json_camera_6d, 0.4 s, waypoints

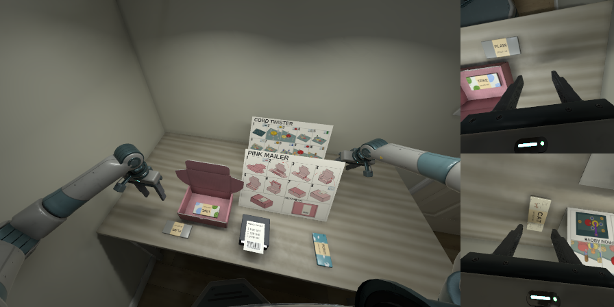R 589 69 906, 8 33 94, -98 -15 14, 70. L -335 186 748, 0 68 73, -98 -14 13, 70. Base. Camera 806, 0 -68 -73
{"right": {"position": [0.589, 0.069, 0.906], "rotation": [-0.190, 0.930, -0.314, -0.979, -0.154, 0.136], "gripper": 0.070}, "left": {"position": [-0.335, 0.186, 0.748], "rotation": [-0.195, 0.720, -0.666, -0.981, -0.143, 0.134], "gripper": 0.070}, "base": [0.000, 0.000, 0.000]}

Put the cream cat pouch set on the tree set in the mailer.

{"right": {"position": [0.586, 0.072, 0.912], "rotation": [-0.180, 0.934, -0.308, -0.980, -0.144, 0.135], "gripper": 0.070}, "left": {"position": [-0.335, 0.186, 0.747], "rotation": [-0.195, 0.721, -0.665, -0.981, -0.141, 0.135], "gripper": 0.070}, "base": [0.000, 0.000, 0.000]}
